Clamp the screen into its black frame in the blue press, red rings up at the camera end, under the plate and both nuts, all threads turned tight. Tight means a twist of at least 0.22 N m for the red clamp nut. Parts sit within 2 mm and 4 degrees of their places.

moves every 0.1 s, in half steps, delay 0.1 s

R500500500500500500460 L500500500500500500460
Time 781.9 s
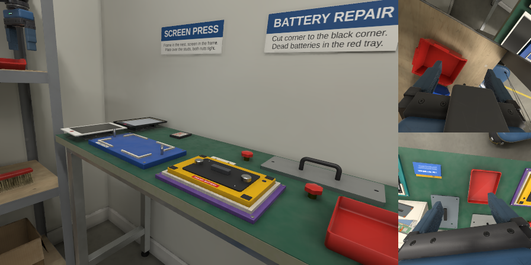C513 R586507312500600500407500538094e511467291 L331482470500600500593500462094e347440394

R486502514500500500460 L497500492504500500460
R465506536500500500460 L490498477512500502460
R444510555 L487498463520500504500
R430512569500502500500 L485500456524500505460
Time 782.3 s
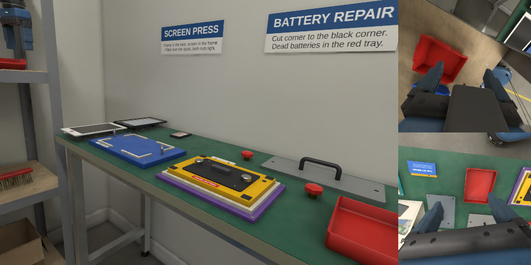C513 R581508317500600500407500538094e508468292 L330482467499600506593504462080e347445390

R423512575 L498504445523500502460
R423514577 L516510436523500502465
R423516577502502501460 L538516429519500501500
R423516577502502501460 L559522431511502500500
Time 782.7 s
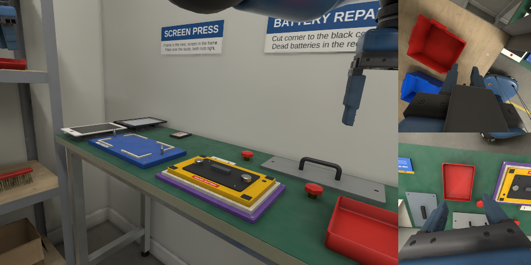C513 R564511334501600499408501539066e498473296 L332483455496597524592512464024e349462374

R422514575502500501465 L570528435505502498500
R419514571 L573534438
R415514570499502502500 L574540441499502497500
R412514567 L576544444494502498500
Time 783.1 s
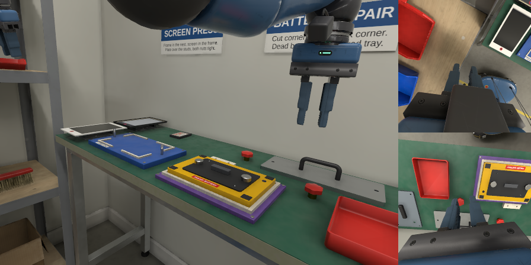C513 R547515350501600500408501540024e488475299 L347490440498596528592513463023e356473357

R411514564502502501500 L577548446490502498500
R411514562502502501500 L577550451487502499500
R408514561 L578552453486502499500
R407512558 L578554453486504499500
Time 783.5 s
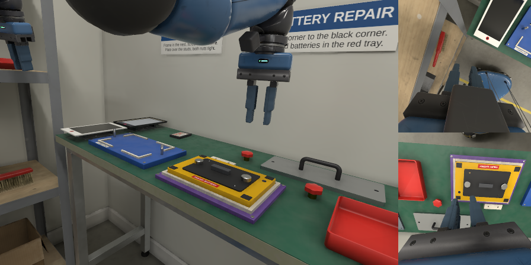C513 R527518364500600500409501541024e481477302 L364501429498598521592510461023e362478346

R405512555502502501500 L576556452484504498500
R404512553 L576556454484502498500
R404512553500502500500 L576552454486502499500
R404512553 L576552454486502499500
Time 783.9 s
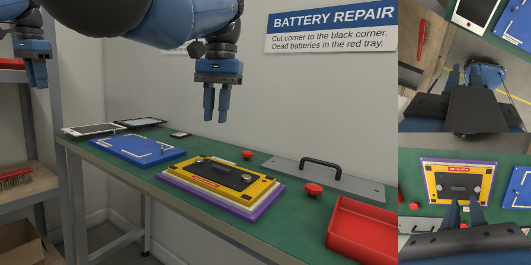C513 R506521376501600500409501542024e474477304 L381513419499600510591505459023e366479339

R418510545501502503500 L567546460486502499500
R437508536 L550534470490502498500
R461504523 L531520482494502500500
R484502509 L512508492
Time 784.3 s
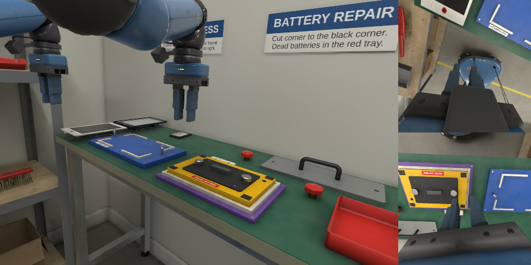C513 R489523385500600500410500543024e470476308 L394522411500600501590501457023e368480337

hold
hold
L500498500
hold
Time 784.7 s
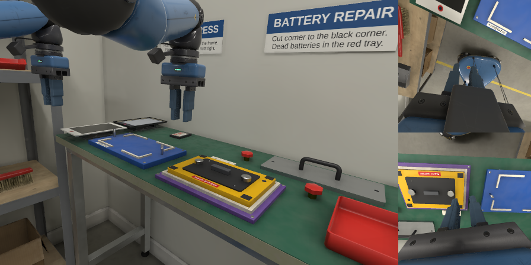C513 R488523386500600500410500543024e470476309 L394522410500600500590500457023e369480337

hold
B503502499
B507504497
B512507494
B516510492
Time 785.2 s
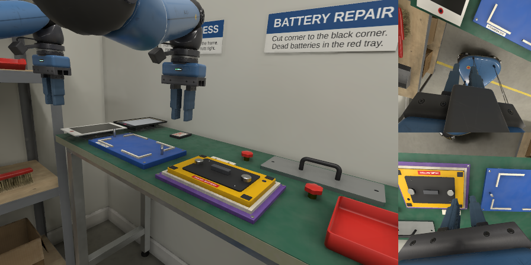C513 R489523387500600501410500544024e470476310 L395522412500600500590501456023e369480338

B520512490
B523514488
B527516486
B530518485
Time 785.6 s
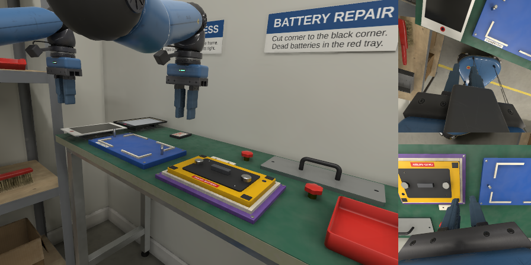C513 R491523395500600500412500547024e469476318 L398522424500600500588500453023e369480349

B532519484
B534520483
B535521482
B536522481
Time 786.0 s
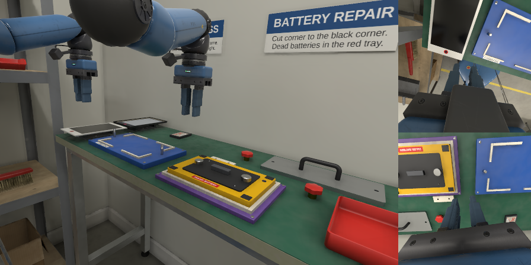C513 R494523407500600500414500551024e468476331 L403522440500600500586500449023e370480367

B536522481
B536522482
B535521483
B533520483
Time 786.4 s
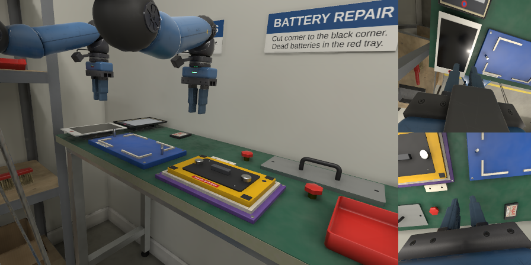C513 R498523421500600500417500556024e468476345 L409522459500600500583500444023e372480387

B531518484
B528517486
B525515487
B522513489
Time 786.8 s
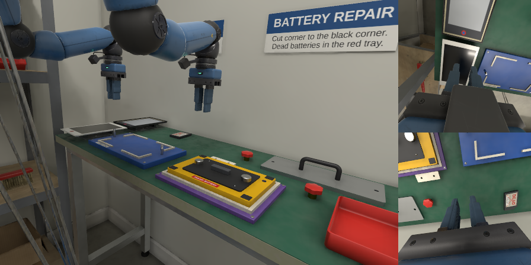C513 R503523432500600500420500560024e469476358 L415523474500600500580500440023e375480404

B518511491
B514509493
B509506495
B505503497
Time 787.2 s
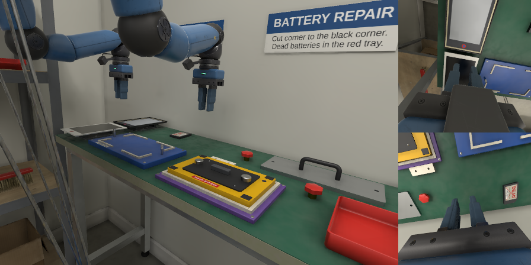C513 R505523438500600500421500562024e470476366 L419523482500600500579500438023e377480415

hold
hold
hold
hold
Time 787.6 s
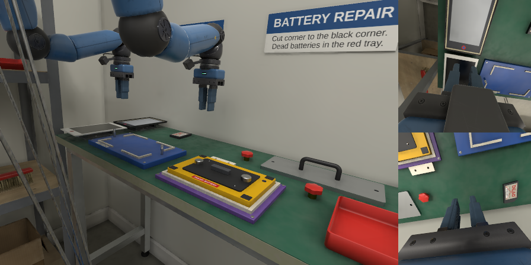C513 R506523438500600500422500562024e470476367 L419522482500600500578500438023e378480416

hold
hold
R476494523501500503500 L501490524496500494500
R450488545504500506500 L504478551491500490500
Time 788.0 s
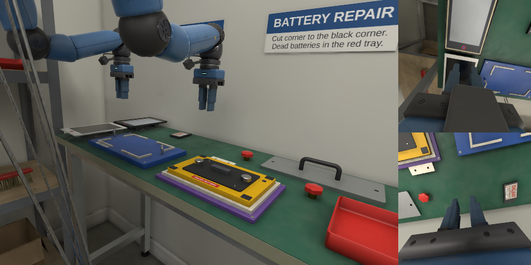C513 R505523438500600500422499562024e470476367 L419522483500600500578500438023e378480416

R431484568506500507500 L507470576489500485500
R417484581507500509500 L508466591486500482500
R409480589507500509500 L508464595484500481500
R408480589507500509500 L508466589486500482500
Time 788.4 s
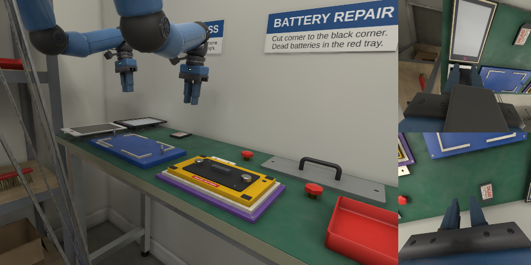C513 R489519454494600505422492562024e469474374 L421515500512599490577484439023e382475432

R408480587509500510500 L505472569491500486500
R409478585508500512500 L502478544493500491500
R412478584508500512500 L501488520
R411478586509500510500
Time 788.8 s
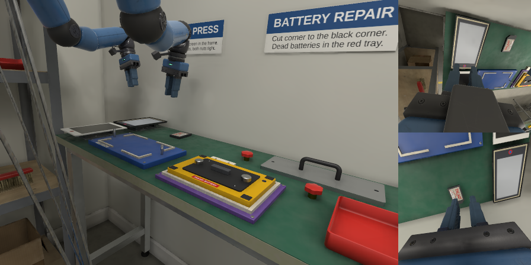C513 R469515473487599510423483561024e465467387 L422510514521596482575472440023e384466448

R412480584509500510500
R418480580507500509500 L500500500
R435484563506500507500
R457488543505500504500
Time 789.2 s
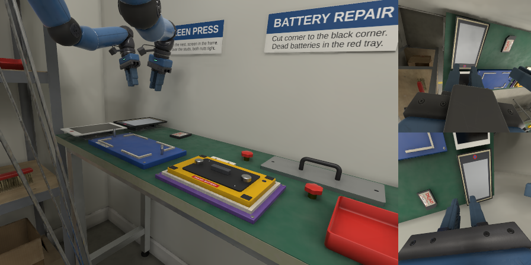C513 R450511490480597515424475560024e459457400 L422510514521596483575473440023e384466449

R479494522503500503500
hold
hold
L501498498
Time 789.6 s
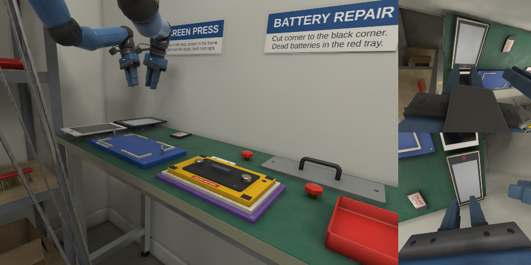C513 R446510495478596516425473560024e457453405 L422510514521596483575473440023e384466449

hold
hold
R500504500 L500504500
R500512500e501514498 L500512500e500514500
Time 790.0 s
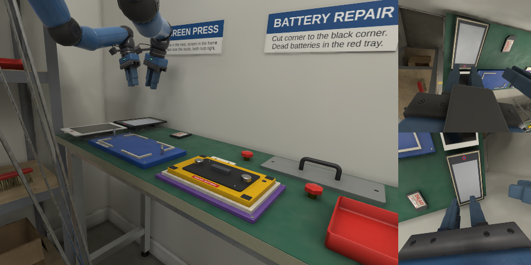C513 R446510495478596516425473560024e457453405 L422510514521596483575473440023e384466449

R500526500e501530498 L500526500e500530500
R500540500e501542498 L500538500e500540500
R500548500e501544498 L500548500e498542499
R500550500e501544498 L500552500e498544499
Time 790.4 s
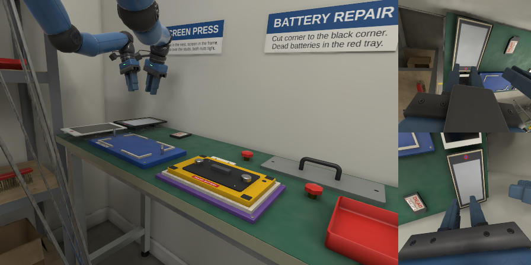C513 R446517495478596517425473560024e457458405 L422517514521596483575473440023e384471449

R500548500e500544500 L500548500e498544499
R500544500e500544500 L500544500e498544499
R501544498e501544498 L499544497e498544499
R501540498e501544498 L499540497e498542499
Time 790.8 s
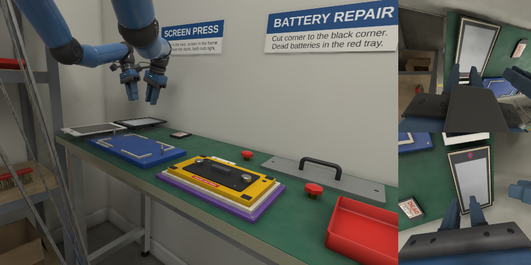C513 R446528495478596517425473560024e457468405 L422528514521596483575473440023e384481449

R500540500e501542498 L500538500e500542500
R500542500e500542500 L500542500e499542502
R498542499e500542500 L500542500e500542500
R498534499e501542498 L500536500e500540500
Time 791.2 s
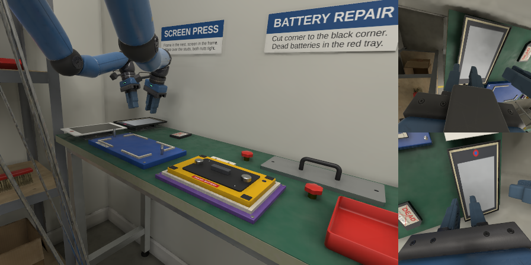C513 R446537495478596516425473560024e457477405 L422538514521596483575473440023e384490449

R500522500e501538498 L500522500e499536502
hold
hold
hold
